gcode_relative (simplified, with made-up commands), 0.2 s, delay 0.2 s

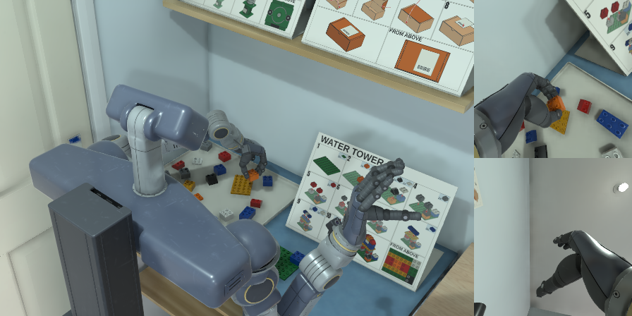R 294 -414 530, 53 -74 42, -13 41 90, 96, tips 15 -12 123, 21 106 124, 4 106 125, -13 107 122, -28 104 102. L 607 196 99, 0 0 -100, -96 28 0, 25, tips 15 -27 124, 24 -67 125, 7 -67 125, -10 -42 57, -22 -41 51. Base. Camera -584 -744 1229, 62 53 -58, 65 -76 1

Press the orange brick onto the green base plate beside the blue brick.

T2 G91 G1 X-27.6 Y-37.6 Z0.4 A-0.1 B-0.1 C1.8 S10.4
